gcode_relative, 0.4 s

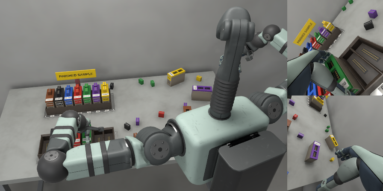R 453 -380 1072, 0 0 -100, 87 49 0, 81, tips 13 -10 103, 18 89 104, 3 90 105, -11 90 102. L 438 352 929, 0 -3 -100, -96 28 -1, 81, tips 14 17 100, 17 -97 99, 3 -95 103, -11 -95 100. Base. Camera -448 472 1873, 70 -31 -64, -40 -92 0

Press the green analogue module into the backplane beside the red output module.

T1 G91 G1 X-0.4 Y0.0 Z0.2
T2 G91 G1 X-0.3 Y-3.2 Z13.1
T2 M100 (thumb) -2.2 10.8 -7.3
T2 M100 (index) 0.1 -10.5 -7.7
T2 M100 (middle) 0.3 -11.1 -8.2
T2 M100 (ring) 0.0 -11.4 -8.5
